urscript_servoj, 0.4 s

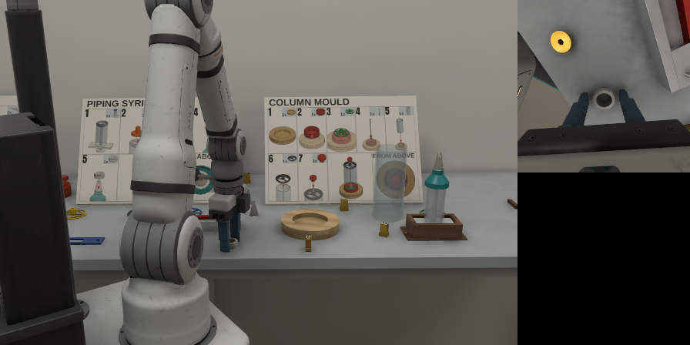R joints -42 13 138 -1 29 96, 313 228 873, 1 0 -100, 80 60 1, 48. Torso joints 448. Base. Camera -260 -798 1405, 51 80 -30, 84 -54 -1
servoj([-0.7361, 0.2203, 2.4090, -0.0095, 0.5058, 1.6685])
rq_move(144)
set_torso([0.448])
set_base([0.000, 0.000, 0.0000])

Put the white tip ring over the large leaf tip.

servoj([-0.7365, 0.2218, 2.4085, -0.0097, 0.5056, 1.6691])
rq_move(190)
set_base([0.000, 0.000, -0.0003])
